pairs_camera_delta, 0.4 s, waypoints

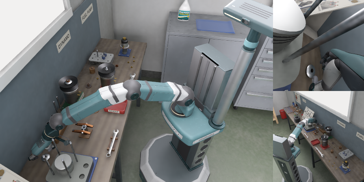R -462 315 1053, -17 58 80, -77 43 -47, 30, tips 16 15 107, 16 78 107, 6 43 74. Base. Camera 986, 1 -73 -68

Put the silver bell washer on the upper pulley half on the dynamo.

position x=+0 y=+26 z=+25 rotation rx=+0.0 ry=+0.1 rz=+0.0 thumb thumb_x=+0 thumb_y=+0 thumb_z=+0 index index_x=-1 index_y=+0 index_z=+0 middle middle_x=-1 middle_y=+0 middle_z=+0 | base forward=+0 left=+0 turn_left=+0.0
